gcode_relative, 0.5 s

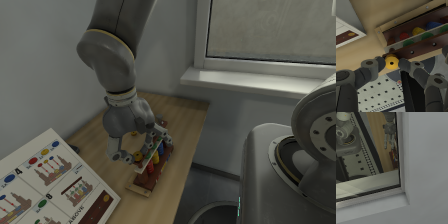R 425 22 172, 0 0 -100, -41 -91 0, 21, tips 0 -24 175, 30 95 176, 0 21 178, -30 95 177. Base. Camera 216 230 511, 36 -72 -59, -91 -42 -5

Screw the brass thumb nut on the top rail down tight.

G91 G1 X0.0 Y0.7 Z-0.9 A0.0 B0.0 C-19.1 S5.4
